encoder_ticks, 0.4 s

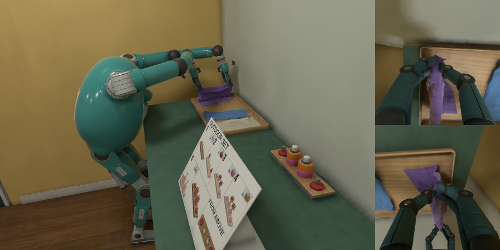R joints 119 0 -75 52 77 -84 -12, 509 225 112, 28 4 -96, -2 100 4, 0, tips 0 -8 146, 12 3 147, -12 4 147. L joints 99 48 -61 58 -106 80 -58, 717 224 118, 31 -1 -95, 2 -100 1, 1, tips 0 7 146, 12 -8 148, -12 -15 146. Torso joints 421. Base. Camera 196 -1453 667, 11 89 -43, 98 -16 -9
3407,2043,1198,2645,2924,1095,1908,0,0,-8,146,12,3,147,-12,4,147,3178,2590,1359,2705,841,2962,1390,1,0,7,146,12,-8,148,-12,-15,146,421,0,0,2048

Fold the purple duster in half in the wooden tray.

3410,2046,1202,2649,2926,1092,1907,1,0,6,140,12,-6,142,-12,-6,142,3181,2592,1358,2711,838,2963,1395,0,0,0,143,12,-1,145,-12,-13,145,421,0,0,2048
